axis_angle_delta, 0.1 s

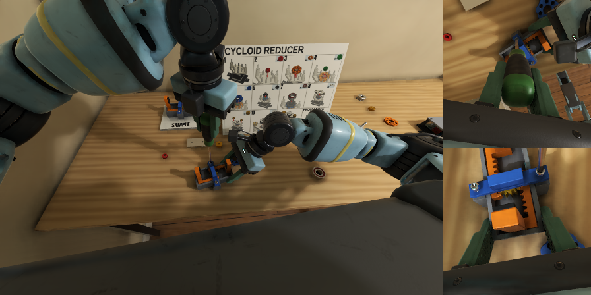R 404 -63 22, -8 61 -79, 99 13 0, 56. L 434 -17 205, -1 2 -100, -63 -77 -1, 29. Base. Camera 196 -11 466, 56 -9 -82, -16 -99 0

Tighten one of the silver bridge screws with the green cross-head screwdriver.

right position: 0.0 0.0 0.0; rotation: -0.46 -0.52 0.72 0.2; gripper: 4.6
left position: -0.1 0.0 -0.4; rotation: -0.04 0.01 -1.00 24.5; gripper: 0.0
base: 0.0 0.0 0.0
